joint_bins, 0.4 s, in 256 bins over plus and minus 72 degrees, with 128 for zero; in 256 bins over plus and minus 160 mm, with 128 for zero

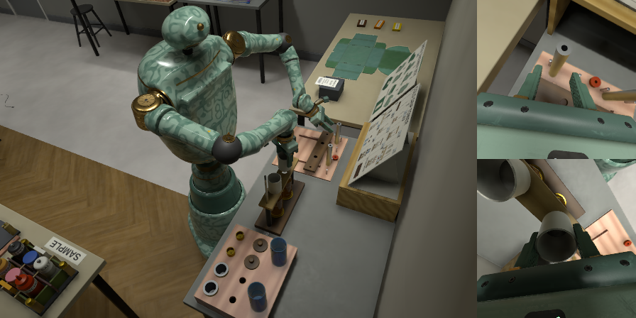R joints 87 3 -103 87 -124 92 -8, 404 46 242, -1 -1 -100, -92 40 1, 53. L joints 44 70 -92 99 7 -51 125, 434 464 107, 66 26 -71, 36 -93 0, 46. Torso joints 398. Base. Camera 866 -772 1234, -46 53 -72, 82 56 -11

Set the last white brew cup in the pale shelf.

124 127 126 125 126 124 128 109 128 128 128 128 128 128 128 108 128 128 128 128
